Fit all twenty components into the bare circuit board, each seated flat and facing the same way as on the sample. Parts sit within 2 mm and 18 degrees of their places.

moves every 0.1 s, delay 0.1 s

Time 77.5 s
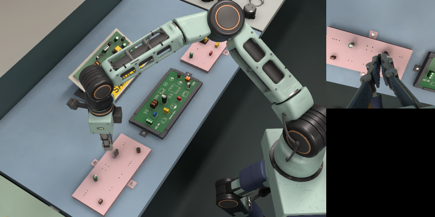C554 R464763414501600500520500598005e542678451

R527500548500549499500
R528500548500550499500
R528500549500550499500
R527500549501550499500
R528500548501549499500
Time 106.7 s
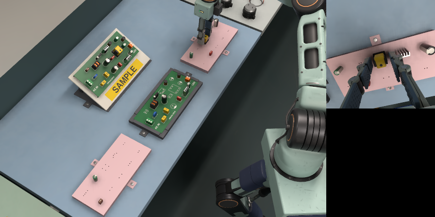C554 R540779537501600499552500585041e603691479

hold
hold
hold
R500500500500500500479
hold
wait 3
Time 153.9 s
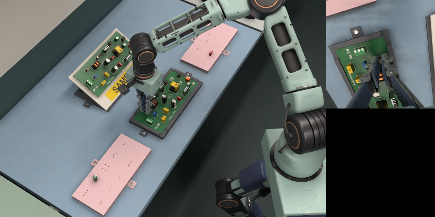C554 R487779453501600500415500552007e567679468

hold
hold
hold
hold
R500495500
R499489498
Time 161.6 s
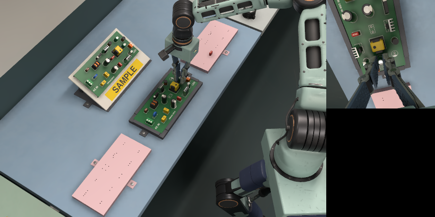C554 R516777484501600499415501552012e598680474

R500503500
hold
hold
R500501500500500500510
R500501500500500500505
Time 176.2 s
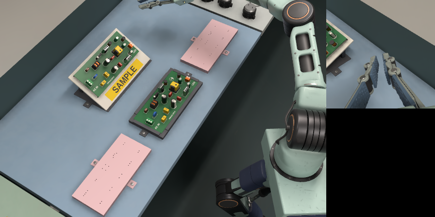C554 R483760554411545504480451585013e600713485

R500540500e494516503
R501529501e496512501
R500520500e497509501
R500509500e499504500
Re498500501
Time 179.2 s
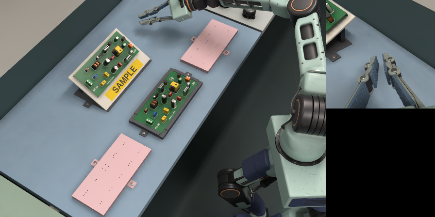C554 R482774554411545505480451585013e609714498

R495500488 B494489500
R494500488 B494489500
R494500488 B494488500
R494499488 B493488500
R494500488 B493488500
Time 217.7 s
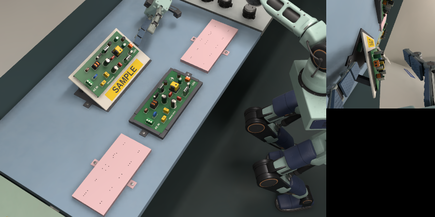C554 R483771530468509406551418474100e584745561

R498503477507499509500e504483501
R498504475507498510500
R498505477506499508500
R499504479504500505500
R500504481
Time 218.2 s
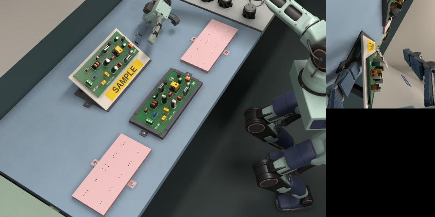C554 R482773518468514406562429467100e586737562

R501505487
R502504495
hold
hold
R502501502
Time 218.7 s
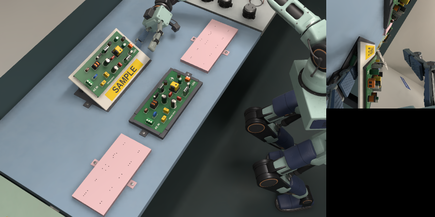C554 R482775514467515407563430467100e587737562

R503501505
R504501508
R505501510
R505501510
R504501509
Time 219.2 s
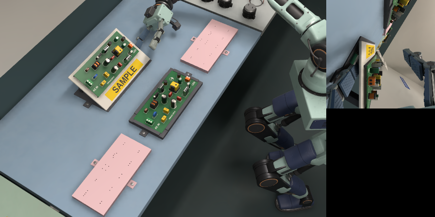C554 R483774517467514407564430467100e588737563

R502501506
hold
hold
hold
R502501503
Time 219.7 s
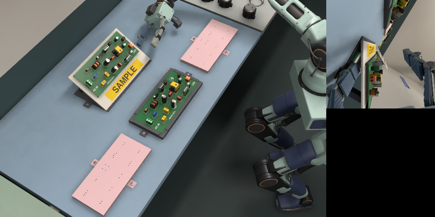C554 R484774519467515407563430467100e588737563

R504501505
R506501505
R506502504
hold
hold
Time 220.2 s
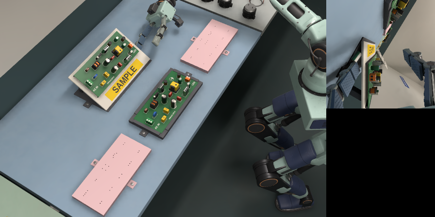C554 R486774520467514407564430467100e590737565

hold
R503502502
R504502503
R505502502
R505503501
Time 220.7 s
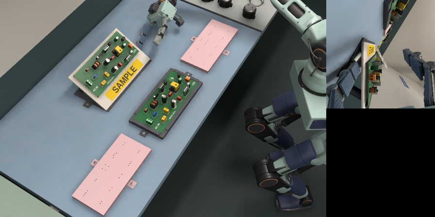C554 R487774521467514407564431467100e591737565

R506503499
R506503498500499498500
hold
hold
hold
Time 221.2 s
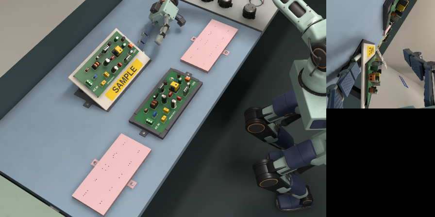C554 R488774522467514407564431466101e592736566

hold
hold
R498501500
R495499502
R495499502
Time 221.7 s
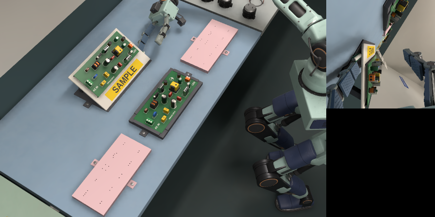C554 R487774522467515407564430467100e590737565

hold
hold
hold
R503493507
R507486513500500500460
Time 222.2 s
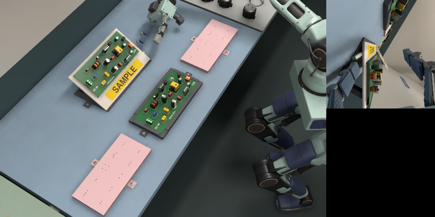C554 R487773523468515406563430467100e590737565

R507486514501500501460
R505490510502499502460
R503492507504499505460
R502492507507498509460e501490497
R503493506511497513466
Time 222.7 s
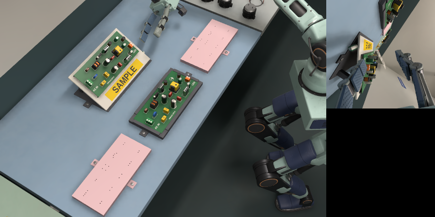C554 R490767529468518407569437464055e592733565

R502494505514495517500
R502494505517493521500
R501495504520491523500
R502495504522489526500
R501495504524486528500
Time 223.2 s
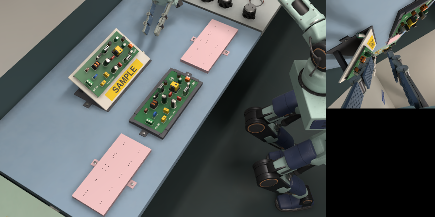C554 R491764531470536412591484462035e593726563

R501496504525483529500
R500495502527480531500
R500497501527477530500
R500496500528474530500
R500498500528471529500
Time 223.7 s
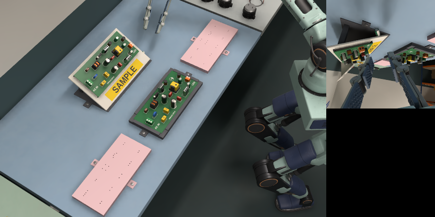C554 R491762533474562426588547509035e593718559

R500498500528468528500e494483485
R499499500528465525500
R499499499527463523500
R498499499525462521500
R499500499525461518500
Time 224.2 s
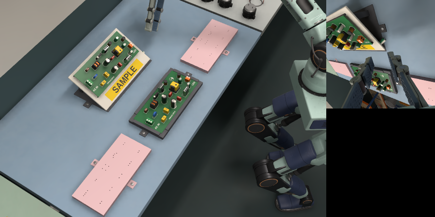C554 R491761533482584448529555579035e588711551

R498501498523461515500
R498502497521461513500
R498504497519463510500
R498503497518464507500
R497503497516466505500
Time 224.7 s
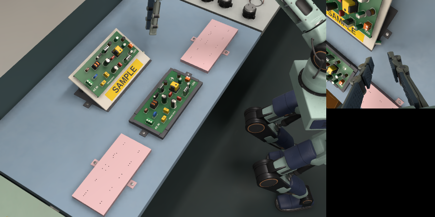C554 R490762532490596473455520587035e583709543

R497504496514469503500
R497505496512473502500
R497506496510477501500
R497507496508482500500
R497507496505487500500
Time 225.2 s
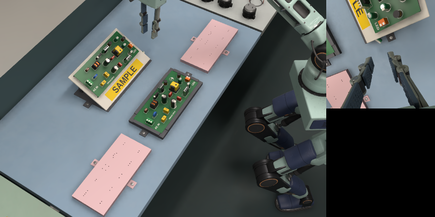C554 R488765530496599490419502558035e577709536

R496508495503492500500
R496510494e496501495
R494513492501499500500e495502495
R493515490
R495511493
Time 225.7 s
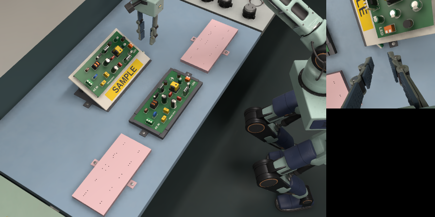C554 R485772526497600493414501551035e574711534

hold
R500499500
hold
R500500500
hold
R499505500
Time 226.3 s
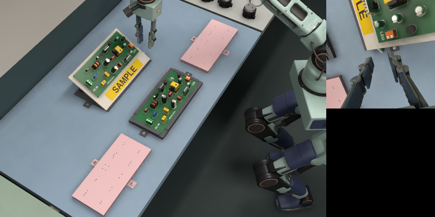C554 R485772525497600493414501552035e574712534

R498514498
R498519497
R498519497
R499515498
R499512499
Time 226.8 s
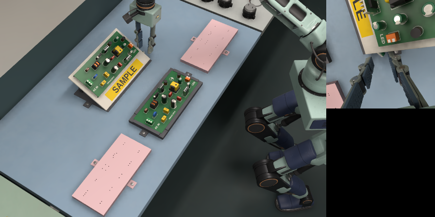C554 R484780524497600493414501552035e573714535

R500508500
R500505500
R500503499
hold
hold
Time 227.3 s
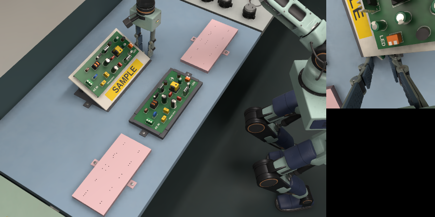C554 R484784524497600493414501552035e573715536

hold
R500500500500500500492
hold
hold
hold
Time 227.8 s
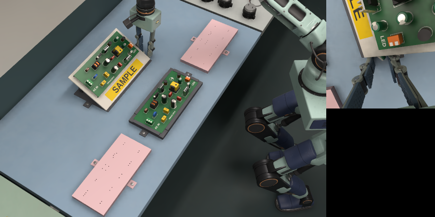C554 R484784524497600493414501552027e573715536

R500500500500500500493
hold
hold
R500500499
R500500499499500500494
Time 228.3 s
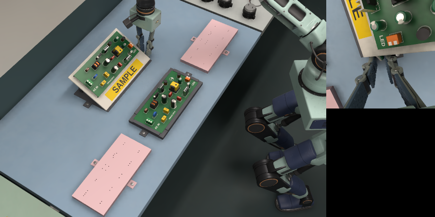C554 R484784524497600494414501552020e573715536

hold
R500500499500500500500
hold
hold
R500500501500500500493
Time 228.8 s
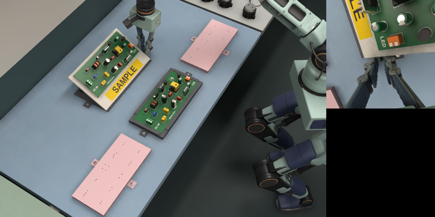C554 R484784524497600493414501552014e573715536

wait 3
R500500500500500500495
hold
hold
R501499502
R502499504
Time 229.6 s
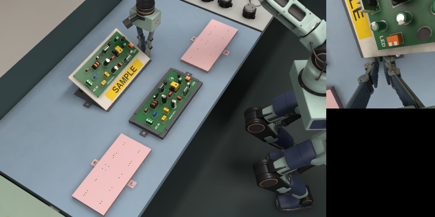C554 R484784524497600493414501552012e573715536

R503499507
R505499509
R506498511
R506497511
R505495510
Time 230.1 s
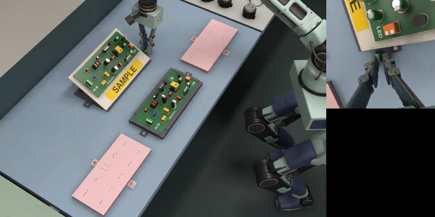C554 R486783528497600493414501552012e576714539

R505493509
R503494505
hold
hold
hold
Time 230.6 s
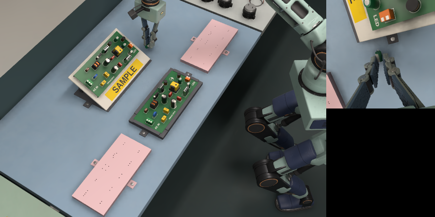C554 R488781531497600493414501552012e577713540

R503501501501504499500
R507501502502510497500
R511500503504516496500
R514501504505520494500
R516502505505523493500
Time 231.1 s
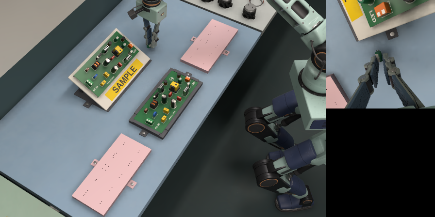C554 R491781532501600498425502566012e578710539

R516503506505525492500
R515503505505523493500e497495491
R513503504505520494500e498498495
R510502503504515496500e498504501
R506503503502510497500
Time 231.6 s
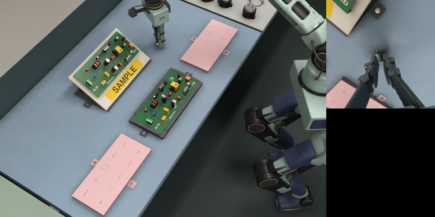C554 R499782535513599505459501591012e578709537

R503503501
R500503500500501499500
R500502500
hold
hold
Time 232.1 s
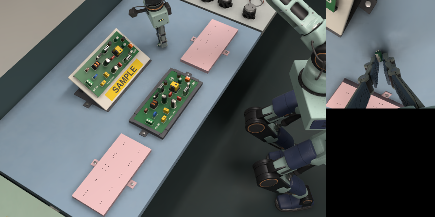C554 R500784535516599505465501594012e577711537

hold
R500501500
R500502500
hold
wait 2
R500500500500500500516
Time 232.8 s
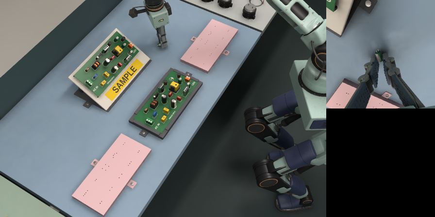C554 R500784535516599505465501593012e577711537

hold
hold
hold
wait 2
R499498500
R500496500
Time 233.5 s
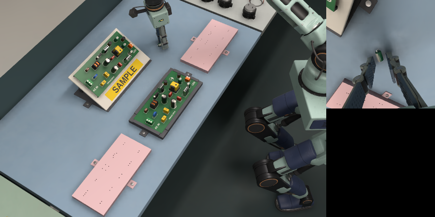C554 R500784535516599505465501593028e577710537

R500494500500500501500
R500491500
R500489500499500504500
R500489500497500508500
R502490501495500513500
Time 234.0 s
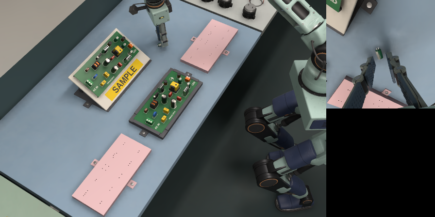C554 R500779535511599504464500593028e581706539

R501492500493500516500
R501494501492500520500
R501497501491499523500
R502500501490499524500
R501501501489499525500
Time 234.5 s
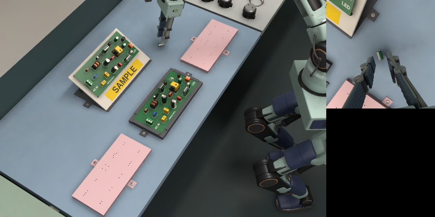C554 R501777536476597491464500593028e607697553

R501502501489499524500
R501502501490500523500
R500502501491500521500
R500502501492499519500
R501502501494499515500
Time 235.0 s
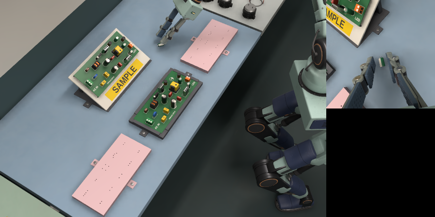C554 R501778536438575475463501593028e630704567

R501503500496500510500
R500503499497500505500
R500503501499500502500
hold
R500502500
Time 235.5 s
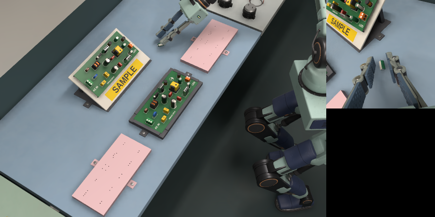C554 R501779536429564471463501593028e634709570

hold
hold
hold
R500502499
R500505499
R500507499
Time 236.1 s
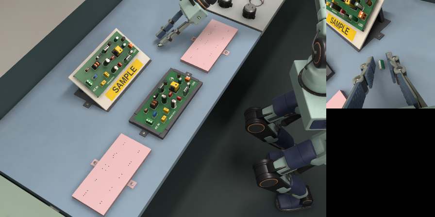C554 R501780536429564471463501593028e633709570

R501507500
R501506500
R500506500
R500504500
R500503500
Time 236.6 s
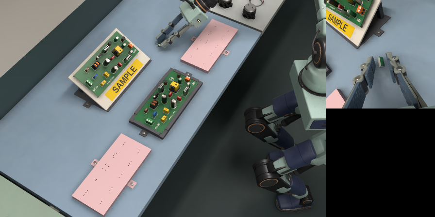C554 R501784536429564471463501593028e632710571

hold
hold
hold
R500500500500500500479
hold
hold
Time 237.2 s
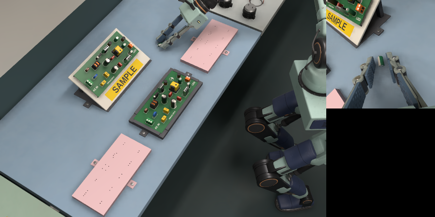C554 R501784536429564471463501593022e632710571

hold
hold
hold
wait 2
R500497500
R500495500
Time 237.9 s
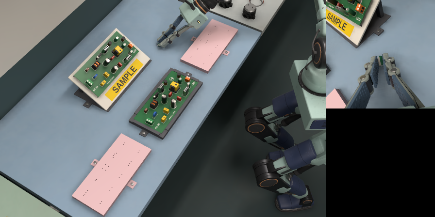C554 R501784535429564471463501593012e632709571

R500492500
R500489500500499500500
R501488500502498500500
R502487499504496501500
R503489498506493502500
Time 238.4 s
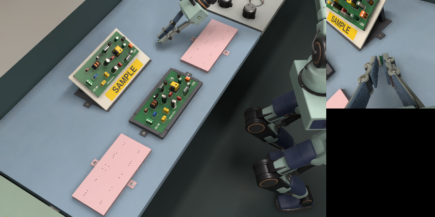C554 R502778535430565471460497592013e634708570

R504490497508491503500
R505494497511489503500
R506497495513487504500
R506499495514485505500
R508499494516483505500
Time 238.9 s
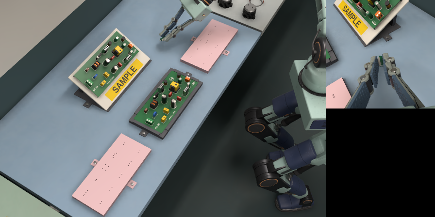C554 R505775533432566469441475577012e637712572

R509499494518482505500
R509500493520480506500
R510500493521479506500
R511499492522478507500
R511499492522477507500
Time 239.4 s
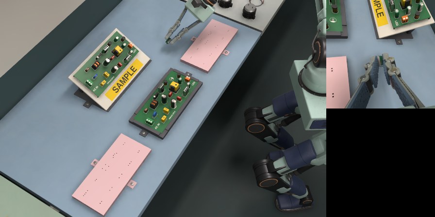C554 R510774530435570470424445535012e639715574

R512500491523476507500
R512500492523475507500
R512500491524475507500
R512500492524475507500
R513500491524475507500
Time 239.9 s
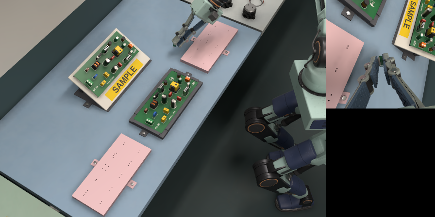C554 R517774525439575473431433471012e641717575

R513500492524475507500
R512500492523476507500
R511501492522477507500e503502501
R511500492522477507500e503503501
R511501493521478506500
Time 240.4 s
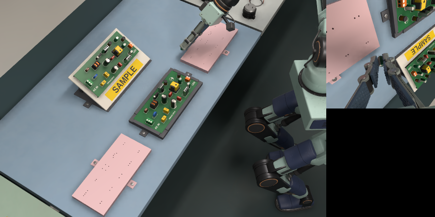C554 R523774521440577479466451419012e643718575

R511500494519480505500
R510500494518481505500
R509500494517482505500
R508501495515484504500
R507501496514486504500e502502501
